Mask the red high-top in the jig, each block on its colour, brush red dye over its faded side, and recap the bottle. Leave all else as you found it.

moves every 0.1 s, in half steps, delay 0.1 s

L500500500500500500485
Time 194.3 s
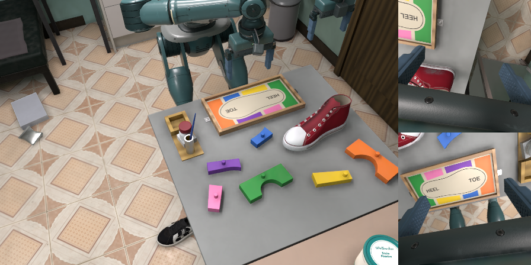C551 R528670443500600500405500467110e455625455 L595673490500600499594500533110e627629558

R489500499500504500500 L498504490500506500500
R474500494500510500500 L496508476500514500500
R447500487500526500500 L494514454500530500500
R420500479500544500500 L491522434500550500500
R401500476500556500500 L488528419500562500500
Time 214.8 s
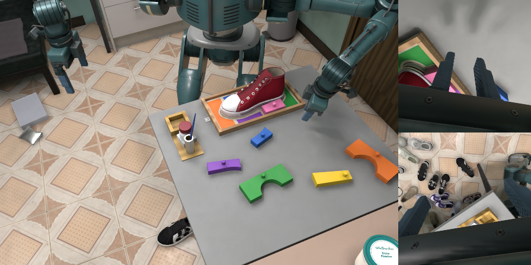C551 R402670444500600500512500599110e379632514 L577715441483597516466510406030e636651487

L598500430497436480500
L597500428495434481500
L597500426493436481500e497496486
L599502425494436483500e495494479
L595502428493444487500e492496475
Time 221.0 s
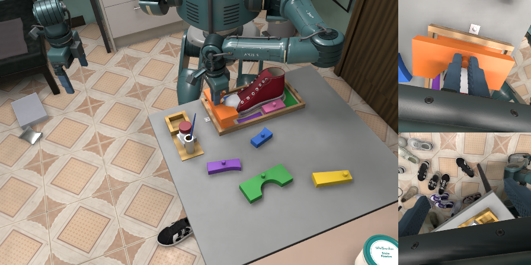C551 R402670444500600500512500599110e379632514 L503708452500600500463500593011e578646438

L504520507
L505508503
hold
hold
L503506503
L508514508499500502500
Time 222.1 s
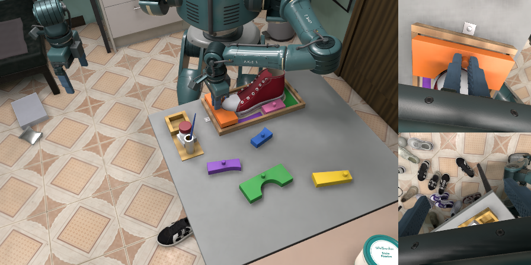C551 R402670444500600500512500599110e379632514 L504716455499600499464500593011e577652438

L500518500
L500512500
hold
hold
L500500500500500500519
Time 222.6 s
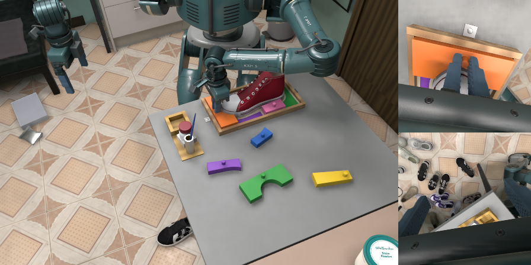C551 R402670444500600500512500599110e379632514 L504720455499600500464500593011e577654438

hold
hold
hold
hold
L501492498
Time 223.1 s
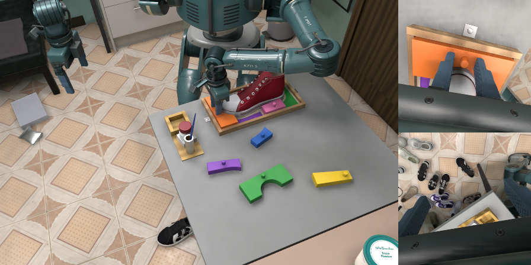C551 R402670444500600500512500599110e379632514 L504720455499600500464500593030e577654438

L505480495500498500500
L521464484500492500500
L540454469502484501500
L564456453506470500500
L584466441508458500500e595480534
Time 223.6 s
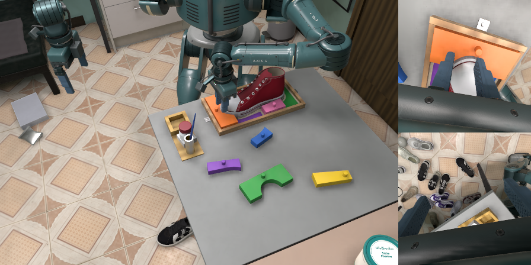C551 R402670444500600500512500599110e379632514 L509713451498600500458499591030e584650439

L595482435508450500500e600488543
L599496434510448499500e590498547
L600506431512446499500e576504547
L600506429510446498500
L598508432509446496500
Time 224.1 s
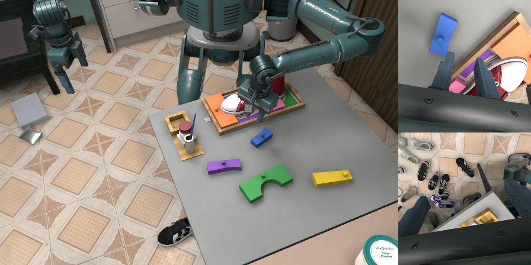C551 R402670444500600500512500599110e379632514 L534709434496600508422492562030e608648451

L598510432511446495500
L600510431511446495500
L600508431511446495500
L598508432511446493500e510500508
L600508431512446491500e497498497
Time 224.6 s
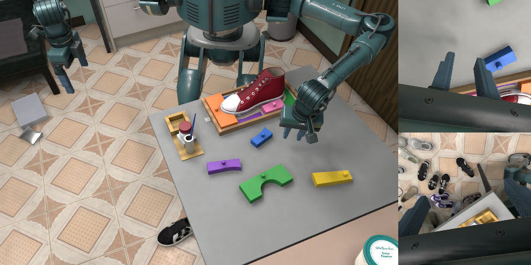C551 R402670444500600500512500599110e379632514 L561711415493598516402490515030e618650459

L598508432512450491500e488498486
L596510432510454491500
L592508433508464492500
L585508437507474494500
L564506453
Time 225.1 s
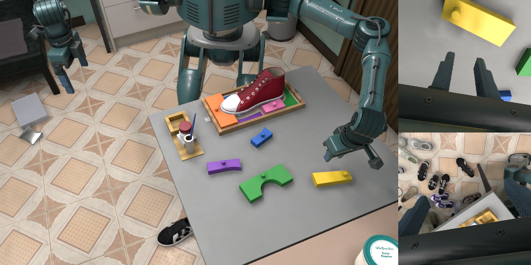C551 R402670444500600500512500599110e379632514 L590713395490597524405498468030e614651455

L540504471500496498500
L517500485
hold
L500500498
hold
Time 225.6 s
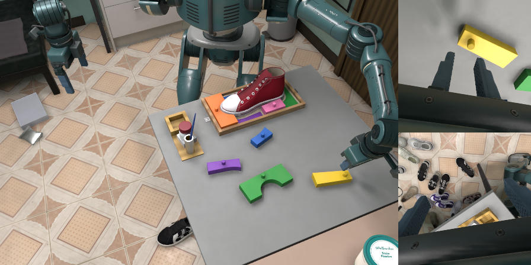C551 R402670444500600500512500599110e379632514 L598714389490597524407499464030e608653451

L500502498
L499510494500502498500
L497520488500504498500
L497528488500504498500
L498532490500504500500
L499526494
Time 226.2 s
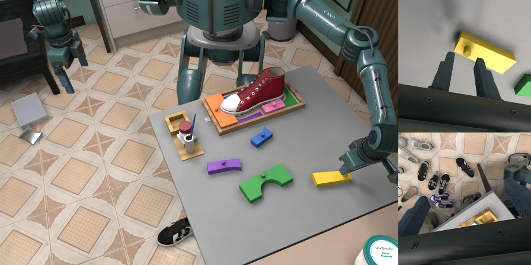C551 R402670444500600500512500599110e379632514 L597717388492597524406500466030e605654449

L499518496
hold
L498502500
hold
hold
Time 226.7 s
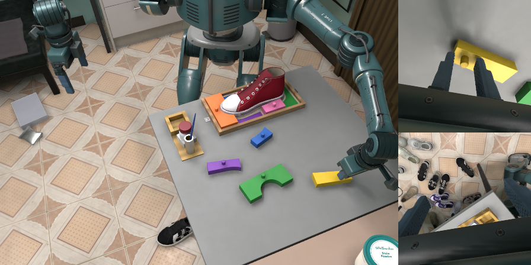C551 R402670444500600500512500599110e379632514 L597722387492597524406500467030e602657447

L500500500500500500470
hold
hold
hold
hold
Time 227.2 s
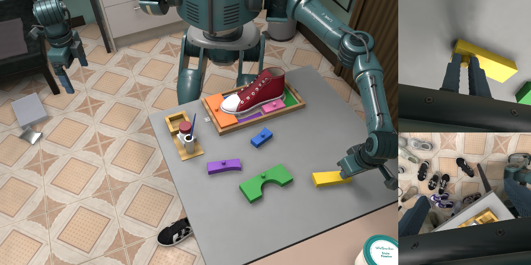C551 R402670444500600500512500599110e379632514 L597722387492597524406500467012e602657448

hold
L500498500
L497492503500498498500
L491482506500494498500
L478468518497480497500e535472518
L463458532496466493500
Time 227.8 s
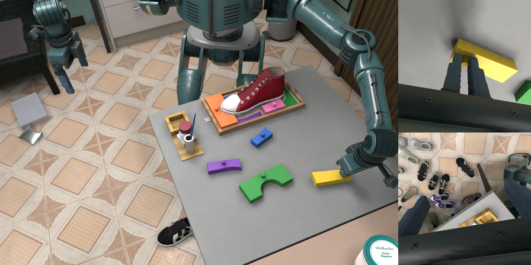C551 R402670444500600500512500599110e379632514 L596720387493597524406501465011e604656448

L450456546495452489500
L443462552495440487500
L439472553493434487500
L439480553493432489500
L439490553494432491500
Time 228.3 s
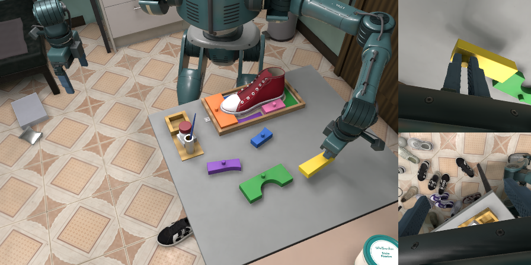C551 R402670444500600500512500599110e379631514 L583710399494599515433507426011e618649459

L439496553494432491500e518492520
L439500553492432494500e512492514
L439500553492432494500e509494510
L439500553493440496500e503494503
L441500552493450498500
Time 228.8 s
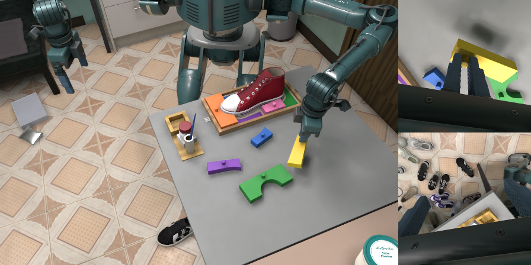C551 R402670444500600500512500599110e379632514 L566709414496600504490503401011e622647464

L453500541496468501500
L470500526498484500500
L485500514500494500500
hold
hold
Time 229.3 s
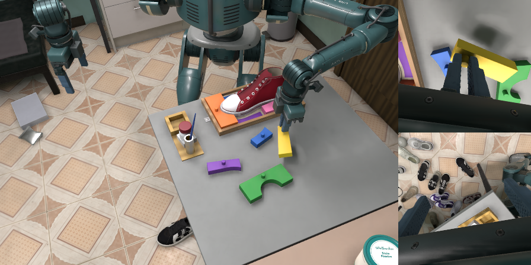C551 R402670444500600500512500599110e379632514 L556709423496600499517500401011e621647463

hold
B500499503
B499496513
B497492527
B495488540
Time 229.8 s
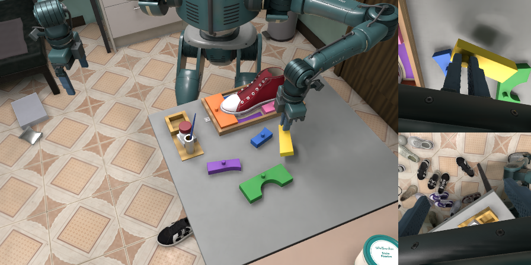C551 R403670442500600500510500600110e379632512 L557710425496600499519500402011e622647465

B494484552
B494482562
B494479569
B494478572
B493478574
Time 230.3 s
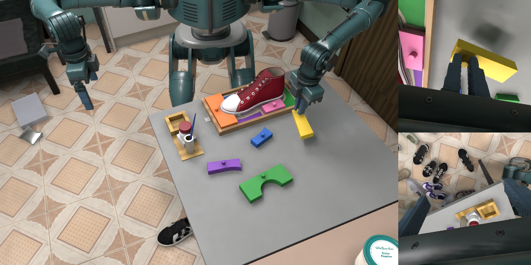C551 R418670425500600500488500599110e378632490 L572710442496600498540500408011e626647493

B493479573
B494480568
B495481562
B495484552
B496488540
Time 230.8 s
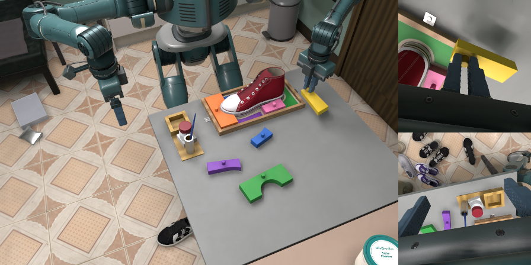C551 R439670410500600500463500593110e385632462 L584709466497600497562500422011e623647530

B497493527
B499497513
hold
hold
hold
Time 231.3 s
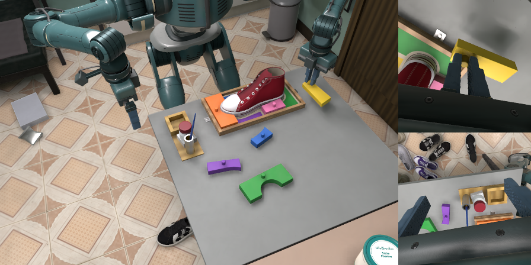C551 R445670407500600500457500590110e388632454 L586709473497600497567500426011e620647542

hold
L494482501500498500500
L486460503500494500500
L474428504498486499500
L465404507497478497500
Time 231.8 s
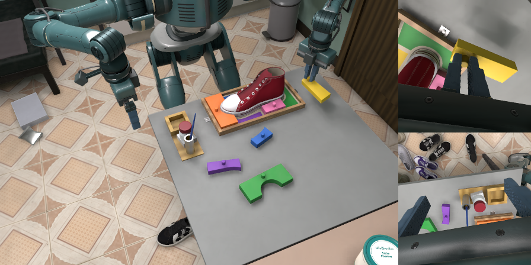C551 R445670407500600500457500590110e388632454 L585705473497600497569500428011e620646542

L457390509495470497500
L453388510495462497500e490448486
L444410514493454498500
L434434515491446498500
L422464518490438501500
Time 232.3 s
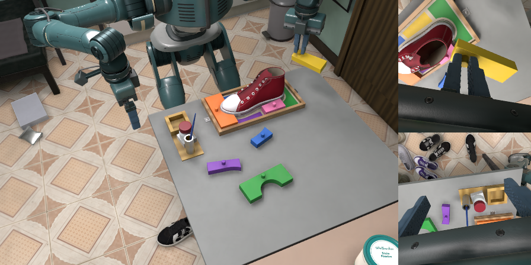C551 R445670407500600500457500590110e388632454 L571677477502600492590494457011e618634539

L414486520488430501500
L412498520486428502500
L412502518484426502500e461450444
L414510518484430504500e454448442
L418522519484434504500e448454435
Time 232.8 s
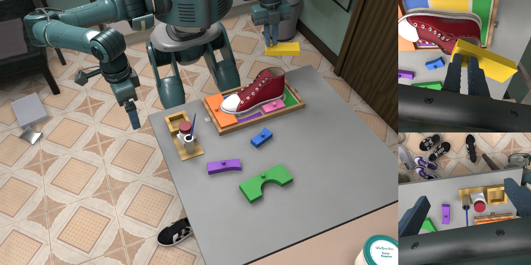C551 R445670408500600500457500590110e388632454 L548674482510598483597494521011e611623526

L434550515487450505500e453476436
L447580511489466505500
L463602509495482503500
L471614507498492500500
L480606501500496500500
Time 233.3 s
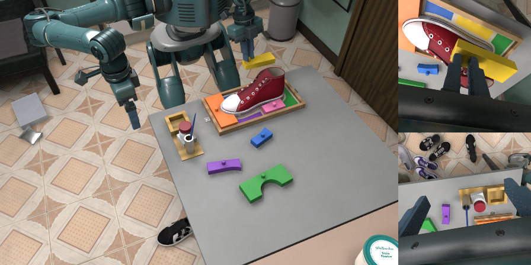C551 R445670407500600500457500590110e388632454 L533694485514597478585500553011e598620508

L486588495
L496556491e488530476
L501530489
L504510493
hold
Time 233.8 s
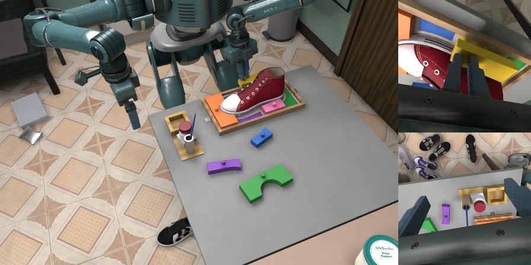C551 R445670407500600500457500590110e388632454 L530711483514597478584500554011e593631497

L500500500
hold
L500500500
L503506497498502500500
L505512495496504501500
L505514495
L503514495
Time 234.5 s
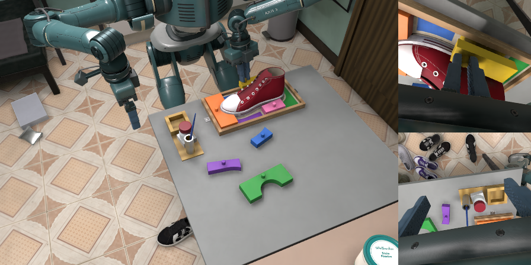C551 R445670407500600500457500590110e388632454 L531713483513596477585501553011e594632498

L501516498
L500518500
L500520500
L500518500
L500512500
